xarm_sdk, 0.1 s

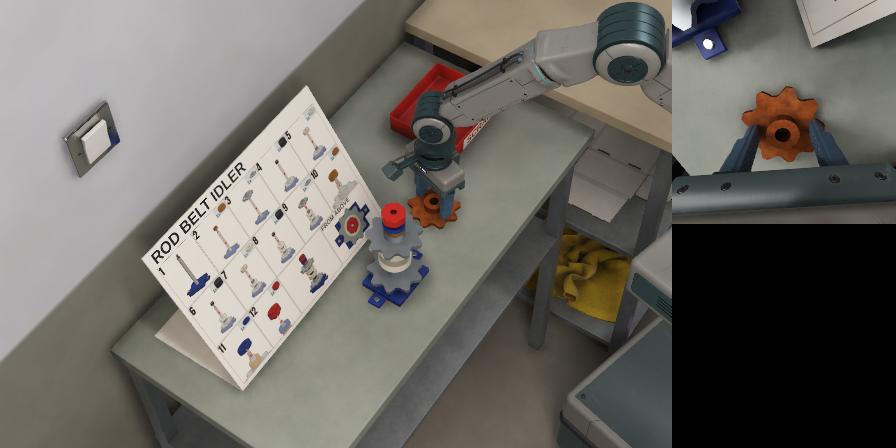R 498 363 22, 0 0 -100, 100 -6 0, 56. Camera -399 1219 1621, 49 -35 -80, -64 -76 -6
arm.set_servo_cartesian([497.6, 363.0, 22.4, 179.7, -0.1, 86.3])
arm.set_gripper_position(435)

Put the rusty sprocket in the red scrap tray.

arm.set_servo_cartesian([498.0, 363.1, 22.1, 179.7, -0.1, 86.3])
arm.set_gripper_position(164)
